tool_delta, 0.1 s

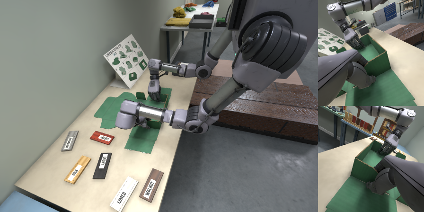R -49 694 799, 18 97 -15, -25 -10 -96, 0, tips 14 39 123, 21 53 126, 5 54 126, -11 47 122, -28 49 109. L -110 694 571, 23 97 5, -26 11 -96, 0, tips 14 -39 123, 21 -54 126, 5 -53 126, -11 -47 122, -28 -49 110. Base. Camera 714, -5 68 73, 100 7 0

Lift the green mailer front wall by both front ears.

R502500503500499500500t500501500i500500499m500501500r500501500l500501500 L502499503500500500500t500499500i500500500m500499500r500499500l500499500 B500500500
